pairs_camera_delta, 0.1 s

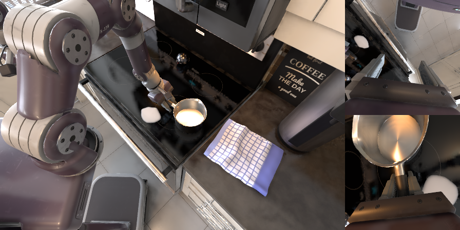R -7 -44 808, 43 52 74, -60 77 -20, 30. L -382 -105 559, 1 52 86, -100 -1 2, 94. Camera 1617, -2 -52 -86

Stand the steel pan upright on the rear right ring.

R: position x=+0 y=+0 z=+0 rotation rx=+0.0 ry=+0.2 rz=-0.1 grip=-30 | L: position x=+0 y=+0 z=+0 rotation rx=+0.1 ry=+0.1 rz=+0.0
